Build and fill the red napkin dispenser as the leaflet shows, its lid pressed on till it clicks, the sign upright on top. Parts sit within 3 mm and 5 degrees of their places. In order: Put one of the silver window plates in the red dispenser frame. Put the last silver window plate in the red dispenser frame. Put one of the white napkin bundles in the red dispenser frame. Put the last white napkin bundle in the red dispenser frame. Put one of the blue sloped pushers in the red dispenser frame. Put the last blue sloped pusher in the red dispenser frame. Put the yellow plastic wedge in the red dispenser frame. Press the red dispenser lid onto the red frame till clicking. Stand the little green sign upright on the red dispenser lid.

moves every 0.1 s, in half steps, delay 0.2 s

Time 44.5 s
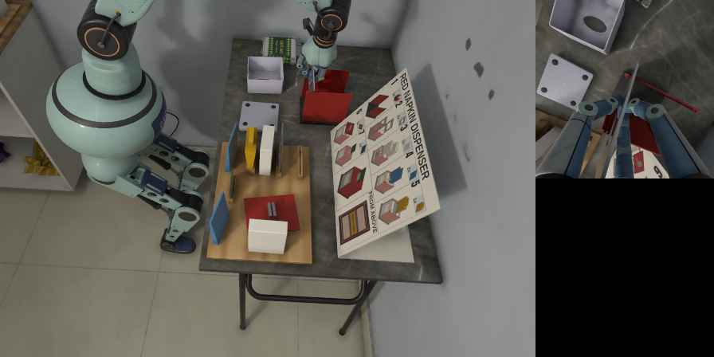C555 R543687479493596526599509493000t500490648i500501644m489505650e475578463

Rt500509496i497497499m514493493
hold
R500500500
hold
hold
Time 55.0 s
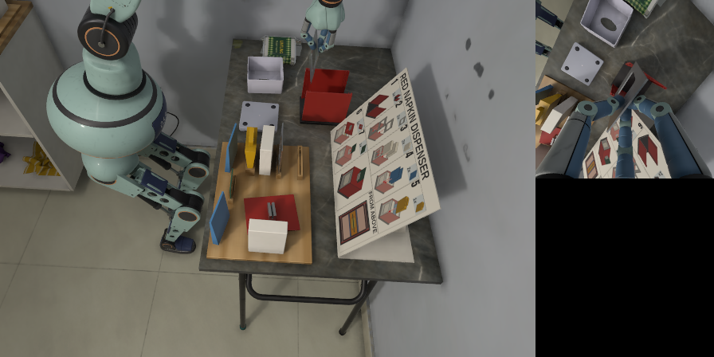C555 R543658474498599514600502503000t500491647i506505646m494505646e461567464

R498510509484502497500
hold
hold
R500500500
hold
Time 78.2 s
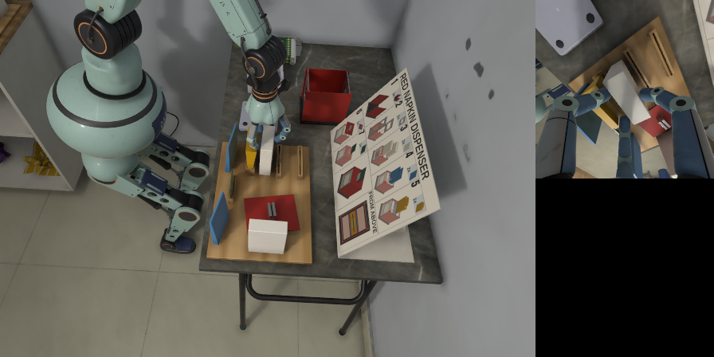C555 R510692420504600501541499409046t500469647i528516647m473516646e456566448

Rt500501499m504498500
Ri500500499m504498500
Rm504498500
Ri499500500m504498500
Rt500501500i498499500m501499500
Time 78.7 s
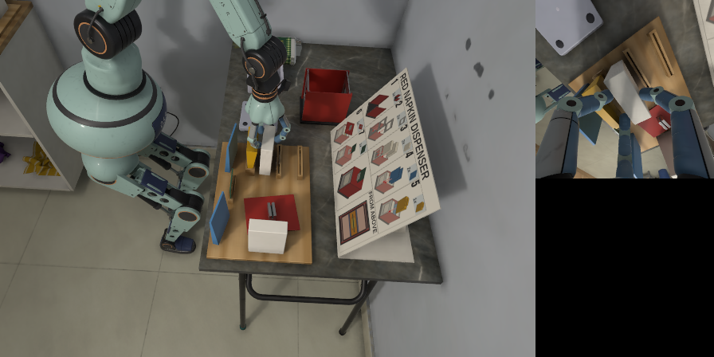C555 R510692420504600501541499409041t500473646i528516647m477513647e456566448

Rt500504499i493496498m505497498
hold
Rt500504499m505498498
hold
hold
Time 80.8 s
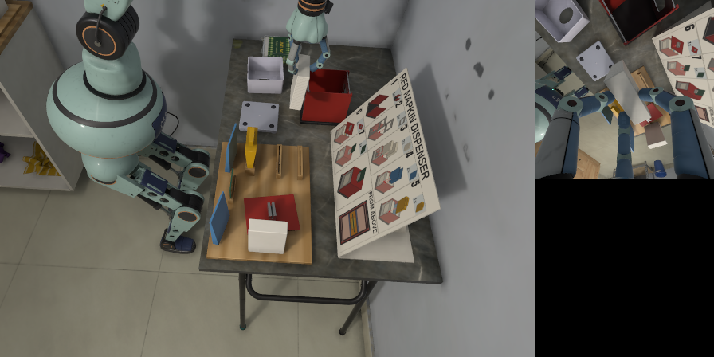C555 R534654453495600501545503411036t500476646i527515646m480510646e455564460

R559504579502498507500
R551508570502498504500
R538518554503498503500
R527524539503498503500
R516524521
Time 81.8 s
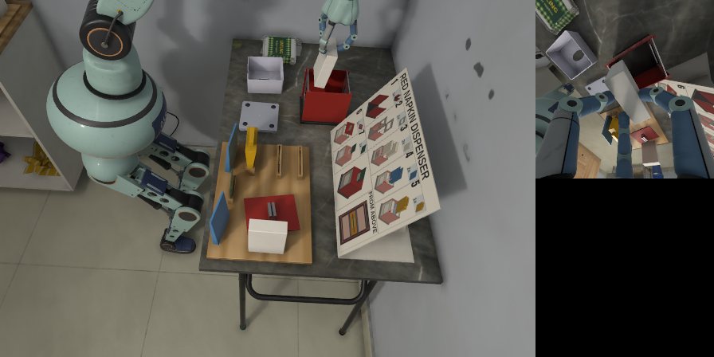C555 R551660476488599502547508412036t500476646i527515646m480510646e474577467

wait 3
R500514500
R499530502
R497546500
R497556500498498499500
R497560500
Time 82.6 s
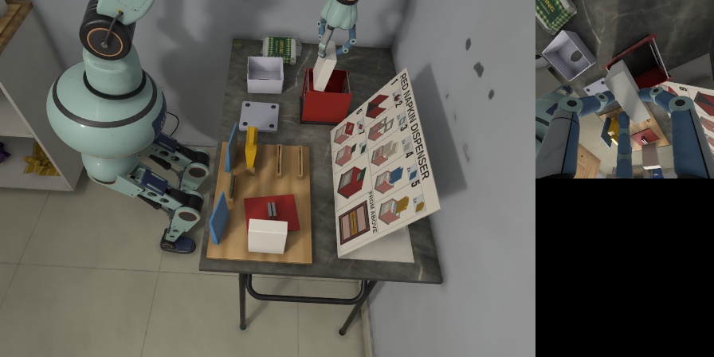C555 R551666476488599502547508412036t500476646i527515646m480510646e475578467

R496562502
R496560499
R496558499
R497552500
R497544500
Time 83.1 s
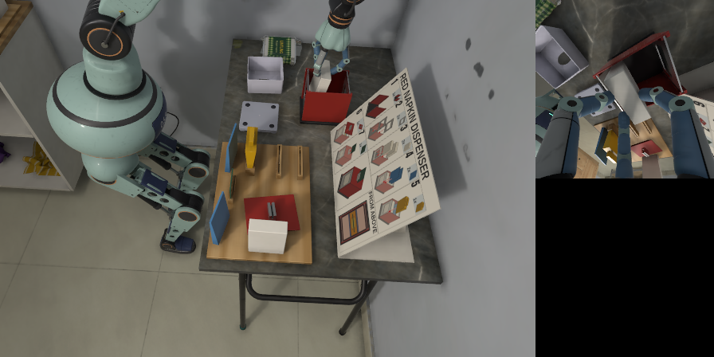C555 R550683476488599501548507412036t500476646i527515646m480510646e479582468

R497532500
R500520500
R500514500
R500512500
R500508500
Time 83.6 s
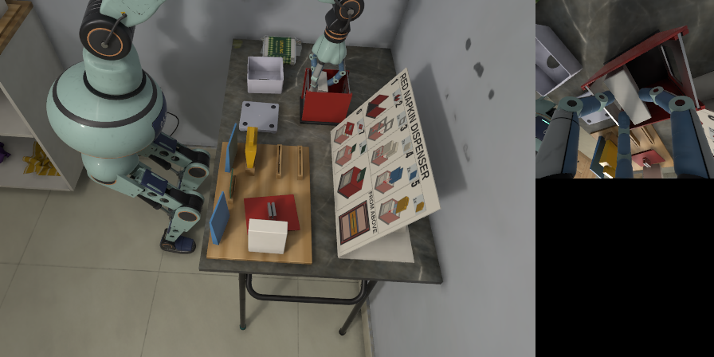C555 R549691476488599501548507412036t500476646i527515646m480510646e482585468

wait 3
Rt500499500i496498499m501501500
Rt500494501i499500500m495504501
Rt500491501i502501500m491506501
Rt500492501m491507501
Rt500495500i502502500m493506500
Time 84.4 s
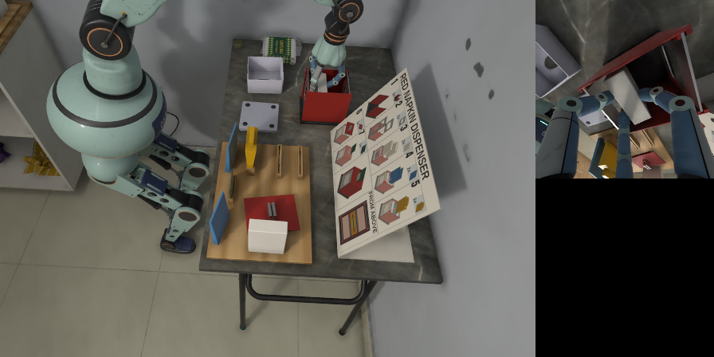C555 R549692476488599501548507412040t500473646i527515646m478511646e482585468

Ri501501500m497502500
hold
Rm501500500
Rm501500500
Rt500501500
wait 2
R500494500
R500488500
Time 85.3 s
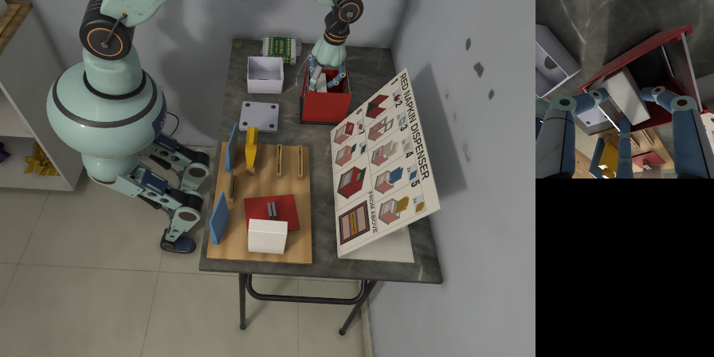C555 R549692476488599501548507412051t500467646i529517646m471517647e482585468

R500486500
R500484500
R498468496498500499500
R495454485498500493500
R482458450497506482500
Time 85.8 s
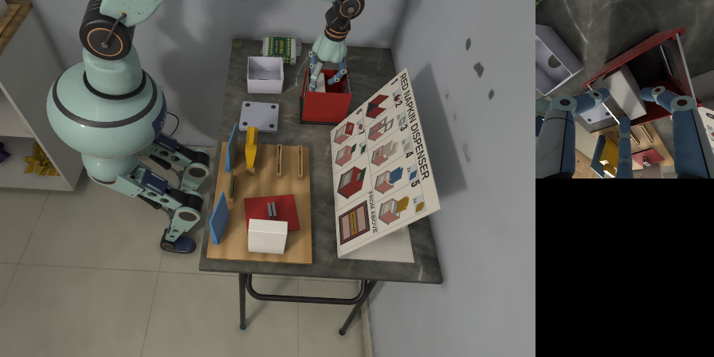C555 R549687476489599501548506412051t500467646i529517646m471517647e480583468

R470468414493512471500
R461474391491514461500
R459478381492514457500
R458480377494514458500
R458482377493516462500
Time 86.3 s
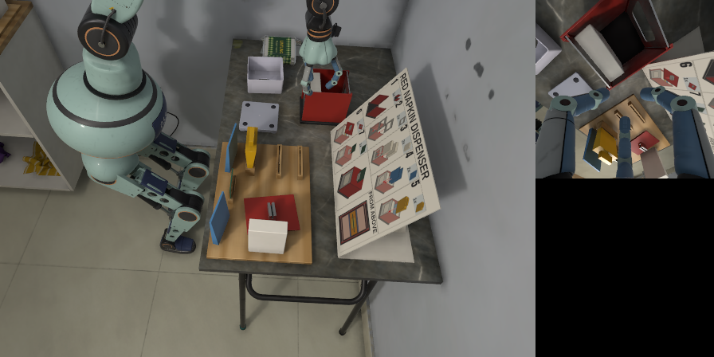C555 R542678453518598495538489408051t500467646i529517646m471517647e460566461

R460486377492516469500
R460490377494516479500
R462496375495518490500
R463500374496518499500
R464502372499518507500
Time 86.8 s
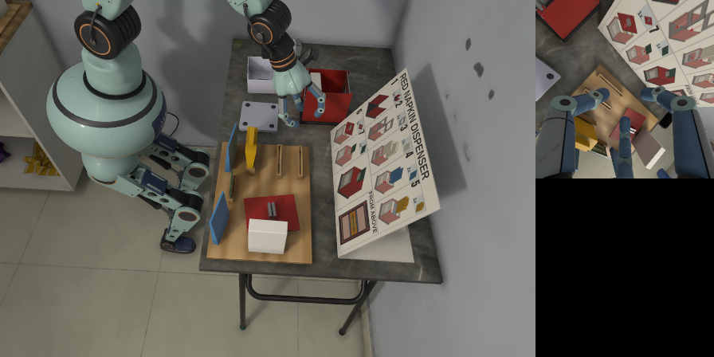C555 R532674418540591486519477405051t500467646i529517646m471517647e447560454

R464502372505518512500
R466504371511516518500
R466506371515516523500
R466508371518516528500
R467508375519516530500
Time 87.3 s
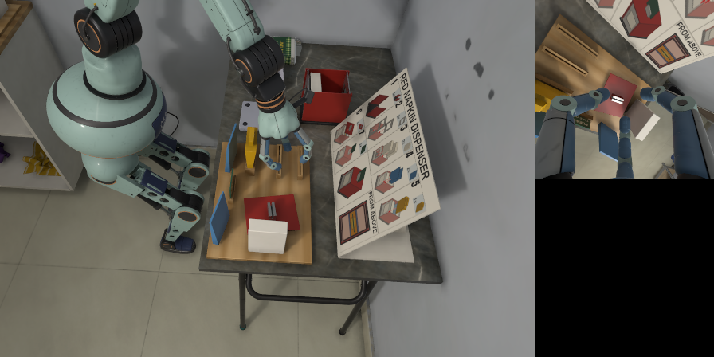C555 R522675383526596488506486401051t500467646i529517646m471517647e453566440

R471508383516516527500
R473512399513514524500
R480526428511510518500
R488542453507506511500
R495540478
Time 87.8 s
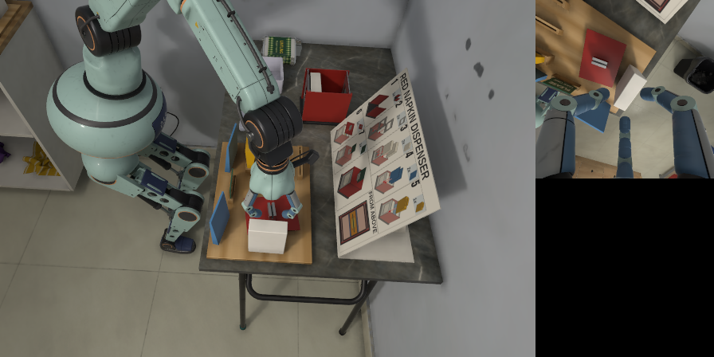C555 R514679355503600502495502400051t500467646i529517646m471517647e462583417

R498530493499500502500
R500516500
hold
hold
hold
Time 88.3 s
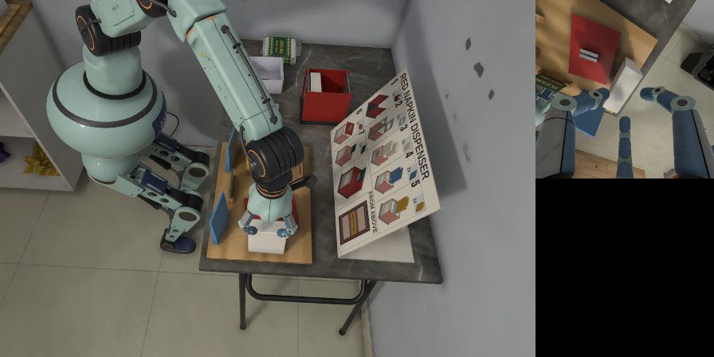C555 R513686352500600502494503400051t500467646i529517646m471517647e464588413

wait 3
R502508501t500497500i502501500m498501500
R502518501
R502524501
R500524503502502501500
R500520503
R500516500500500500500
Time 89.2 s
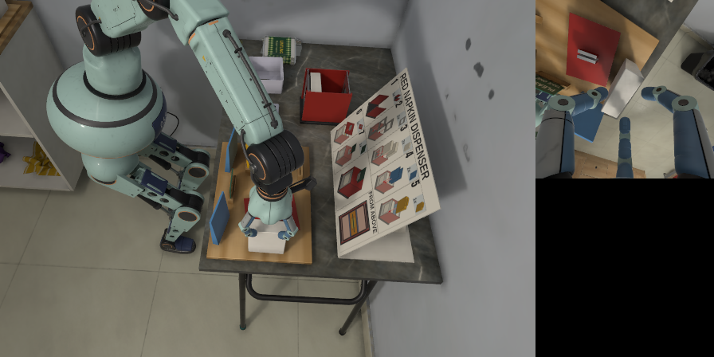C555 R513690352500600503494503400055t500464646i531518646m469518647e465590412

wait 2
R500500500
hold
Rt500505500i496498500m504497500
hold
Ri496498500m504497500
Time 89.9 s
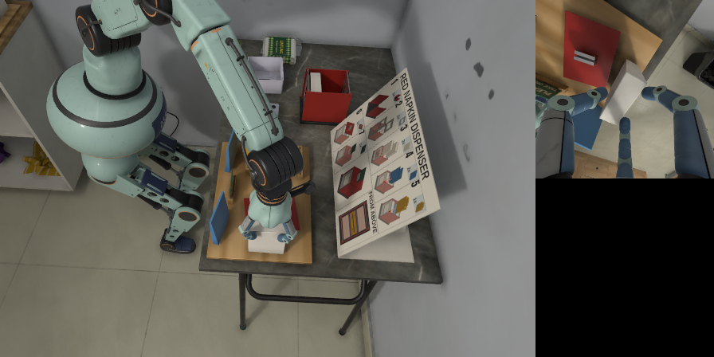C555 R513692353500600503494503400056t500464646i531518646m469518647e465590412

Rt500505500i496498500m505497500
Ri496498500m505497500
Rt500499500i496497500m501500500
Rt500499500i496497500
Ri496497500
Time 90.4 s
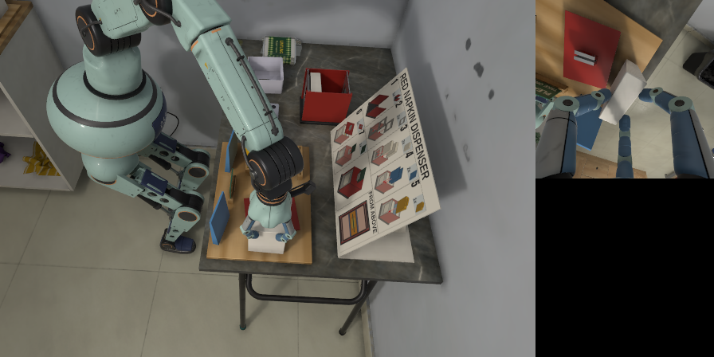C555 R513692353500600503494503400043t500470647i525516647m475515647e465590412

Rt500501500i499499500m501499500
Rt500505498i496497498m506496498
Rt500506498m507495498
Rt500506498i496497498
Rm503497499
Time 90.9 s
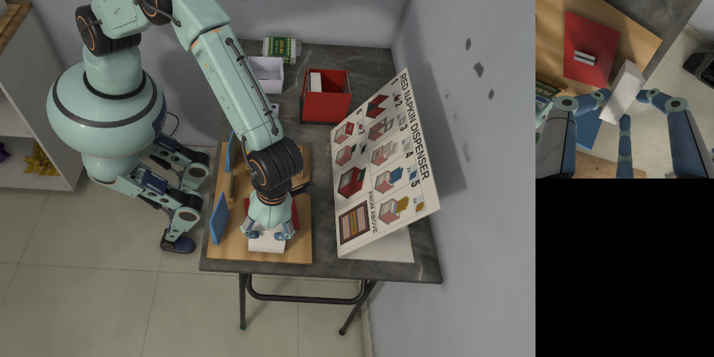C555 R513692353500600503494503400040t500469646i522514646m477514646e465590412

Rt500505499i496497499m503497499
Ri497497499
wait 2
R500490500
R500478500
R500464500
R500450500
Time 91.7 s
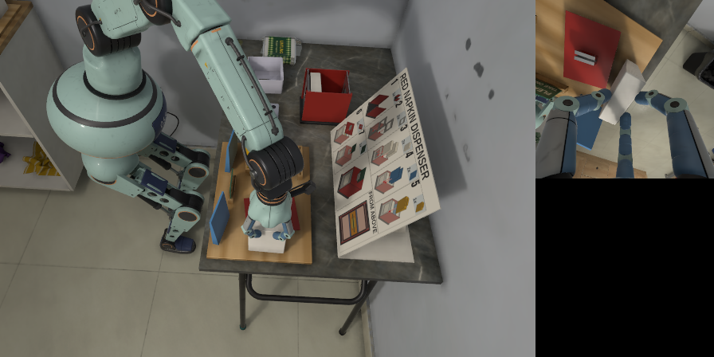C555 R513691353500600503494503400036t500470646i520513646m480513646e465589412

R502436504500498500500
R505428512500496500500
R518428544498484499500
R530436576500472497500
R539442596500464497500
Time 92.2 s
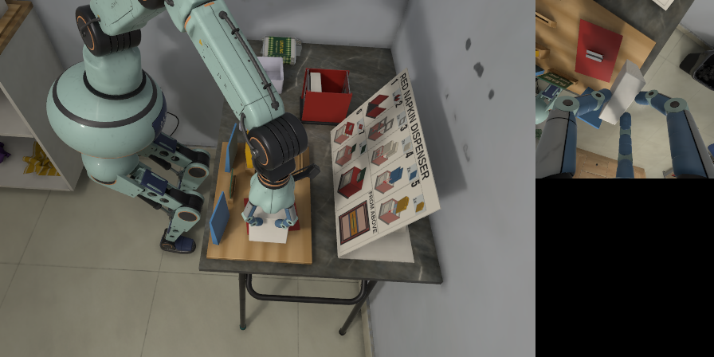C555 R514675355500600502497502400036t500470646i520513646m480513646e462582419

R539448602500462497500
R541452603500462497500
R542456604500460497500
R543462607500460497500
R543468610501460496500
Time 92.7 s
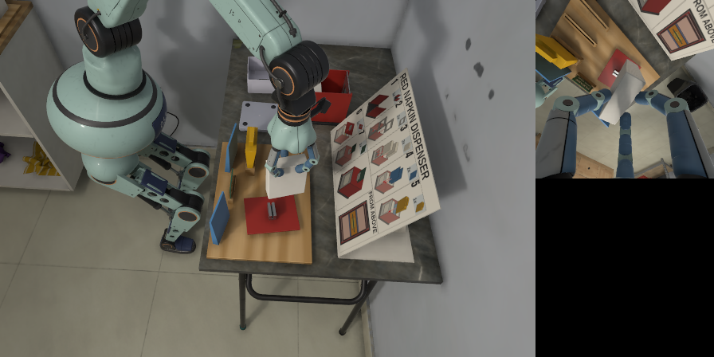C555 R525660382503600501531500405036t500470646i520513646m480513646e459571436

R546478610500458494500
R546486610498458496500
R544492611498458496500
R545498614498458496500
R545498614498458496500i499496499m501497499
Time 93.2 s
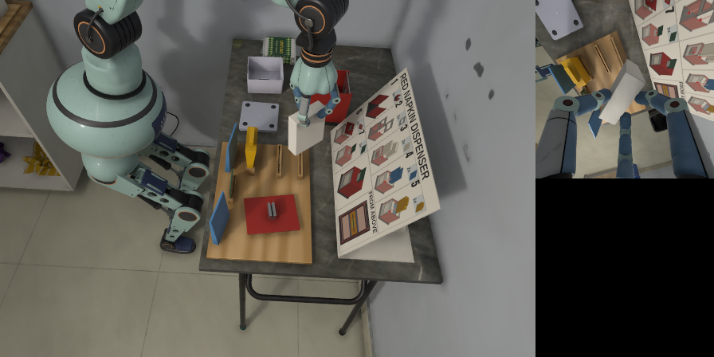C555 R537654412506600501565497424036t500470646i520513646m480513646e458566449

R546498613498458496500
R546500613497458497500
R545502614497456497500i497498499m502497499
R546500613497458495500
R544500609497460495500
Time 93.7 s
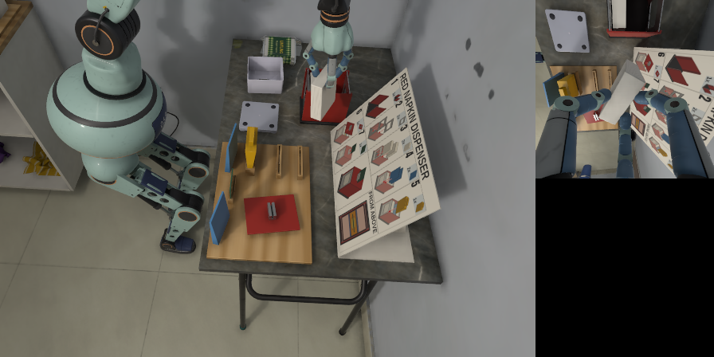C555 R549654444509600500590492456036t500470647i520513646m480513646e461567458

R539502596497464497500
R534508584497468497500
R528516569498474496500
R520522551500482497500
R511524530500488500500i499497499
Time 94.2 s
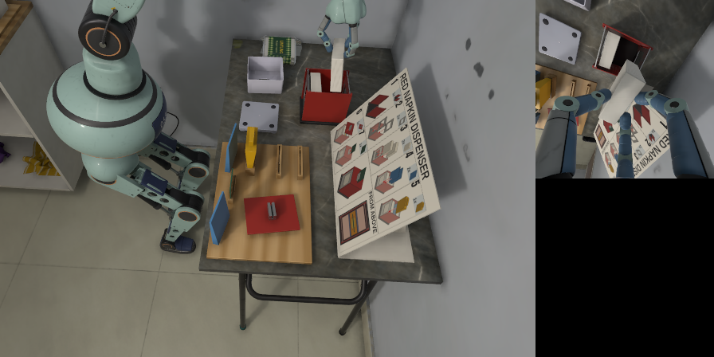C555 R560655470512599500599488490036t500470647i519513646m480513646e468572466

R504524511
R502514501501498498500
hold
hold
hold
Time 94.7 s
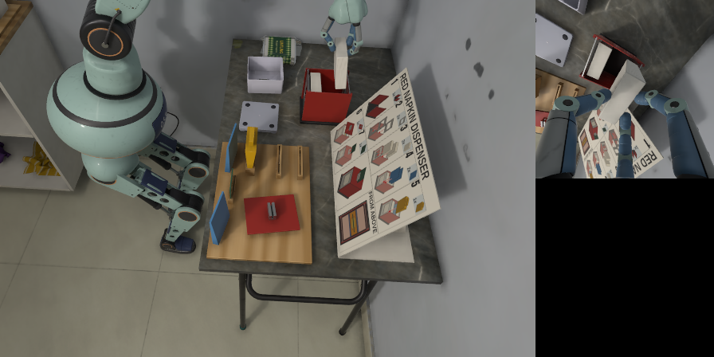C555 R562660476513599501599487498036t500470647i519513646m480513646e470574467

hold
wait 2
R500514500
R502530501
R503546500i499496499
R503556500499500502500
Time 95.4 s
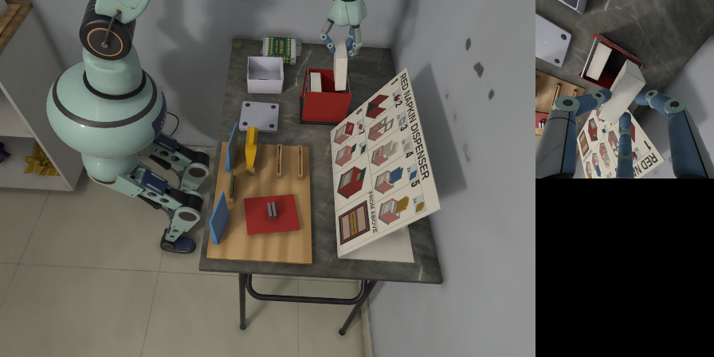C555 R562663476513599501599487497036t500470647i520513646m480513646e471575467

R503560500
R502560501i498498499
R502560501500498500500
R503560500
R503552500
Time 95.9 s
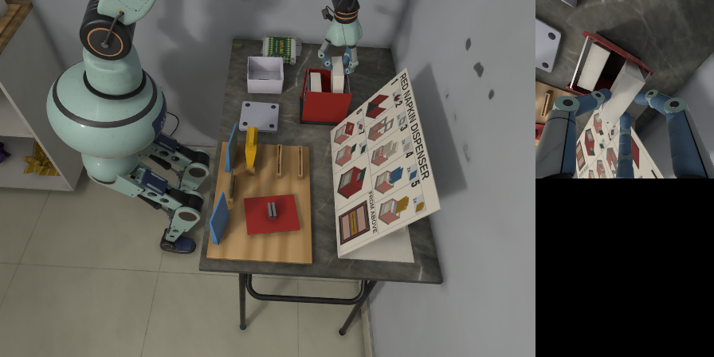C555 R563679476512599500599488498036t500470647i520513646m480513646e477580468

R500544500
R500532500500500500500
R500522500
R502514501
R500512500
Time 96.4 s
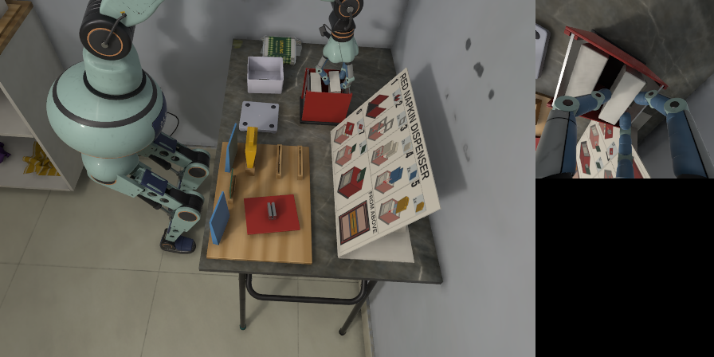C555 R563690476511599500599489498036t500470647i519513646m480513646e481584468

hold
hold
hold
hold
R500502500
hold
R500500500
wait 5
Ri499497499m502498499
Rt500502500i499498500m501499500
Rt500499500i501500500m499500500
Rt500498500i502501500m498501500
Rt500496500i504502500m496502500
Rt500496500i504502500m496502500
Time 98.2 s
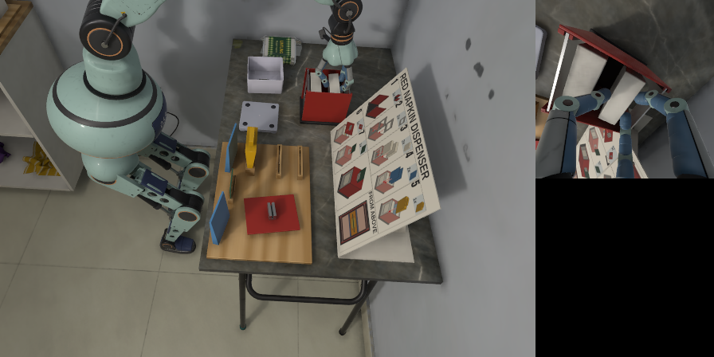C555 R563692476512599500599488498038t500468647i520514646m480513646e481585468

hold
Rt500501500i505502501m495502501
Ri505502501
Rm496501501
hold
